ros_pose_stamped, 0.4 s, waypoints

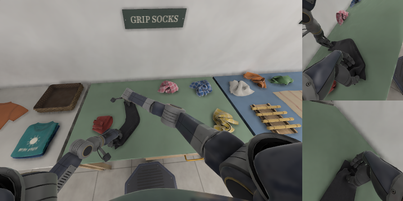R 631 122 821, 0 0 -100, 97 24 0, 34, tips 15 22 124, 21 71 125, 4 71 125, -13 71 122, -28 74 109. L 324 189 826, 0 0 -100, -79 61 0, 42, tips 15 -18 124, 21 -75 125, 4 -75 125, -12 -76 122, -27 -77 110. Base. Camera 108 -7 1492, 61 -7 -79, -12 -99 0
right_pose: {position: {x: 0.6312, y: 0.1222, z: 0.8212}, orientation: {x: -0.616, y: -0.787, z: 0.000, w: 0.001}}
right_gripper: {position: 0.0336}
right_thumb: {thumb_x: 0.0149, thumb_y: 0.0224, thumb_z: 0.1241}
right_index: {index_x: 0.0206, index_y: 0.0711, index_z: 0.1254}
right_middle: {middle_x: 0.0038, middle_y: 0.0709, middle_z: 0.1251}
right_ring: {ring_x: -0.0125, ring_y: 0.0712, ring_z: 0.1218}
right_little: {little_x: -0.0277, little_y: 0.0737, little_z: 0.1092}
left_pose: {position: {x: 0.3236, y: 0.1886, z: 0.8257}, orientation: {x: -0.440, y: 0.898, z: -0.001, w: 0.000}}
left_gripper: {position: 0.0419}
left_thumb: {thumb_x: 0.0151, thumb_y: -0.0181, thumb_z: 0.1244}
left_index: {index_x: 0.0209, index_y: -0.0748, index_z: 0.1250}
left_middle: {middle_x: 0.0040, middle_y: -0.0751, middle_z: 0.1249}
left_ring: {ring_x: -0.0125, ring_y: -0.0758, ring_z: 0.1219}
left_little: {little_x: -0.0272, little_y: -0.0773, little_z: 0.1097}
base: {forward: 0.0000, left: 0.0000, turn_left: 0.000}

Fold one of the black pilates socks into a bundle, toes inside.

right_pose: {position: {x: 0.6356, y: 0.1232, z: 0.8206}, orientation: {x: -0.616, y: -0.787, z: 0.000, w: 0.001}}
right_gripper: {position: 0.0331}
right_thumb: {thumb_x: 0.0146, thumb_y: 0.0221, thumb_z: 0.1238}
right_index: {index_x: 0.0205, index_y: 0.0715, index_z: 0.1246}
right_middle: {middle_x: 0.0038, middle_y: 0.0707, middle_z: 0.1250}
right_ring: {ring_x: -0.0127, ring_y: 0.0718, ring_z: 0.1220}
right_little: {little_x: -0.0275, little_y: 0.0730, little_z: 0.1094}
left_pose: {position: {x: 0.3213, y: 0.1895, z: 0.8257}, orientation: {x: -0.440, y: 0.898, z: 0.000, w: 0.000}}
left_gripper: {position: 0.0417}
left_thumb: {thumb_x: 0.0151, thumb_y: -0.0185, thumb_z: 0.1243}
left_index: {index_x: 0.0210, index_y: -0.0747, index_z: 0.1250}
left_middle: {middle_x: 0.0040, middle_y: -0.0752, middle_z: 0.1249}
left_ring: {ring_x: -0.0124, ring_y: -0.0759, ring_z: 0.1218}
left_little: {little_x: -0.0271, little_y: -0.0775, little_z: 0.1097}
base: {forward: 0.0000, left: -0.0001, turn_left: 0.000}
